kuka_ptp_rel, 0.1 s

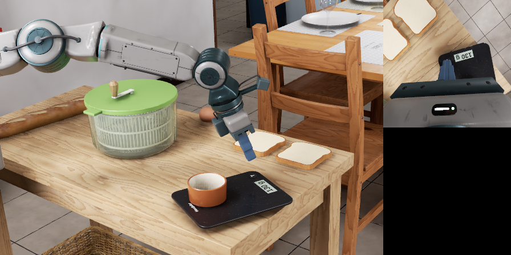R joints -49 76 -30 33 -141 -56 -25, 652 533 76, 20 28 -94, 81 -59 0, 0. Torso joints 538. Camera 1407 -513 689, -61 69 -39, 76 64 -6

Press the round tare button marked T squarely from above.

PTP_REL {A1 0.29, A2 1.38, A3 -0.10, A4 -1.52, A5 0.11, A6 0.04, A7 0.44}
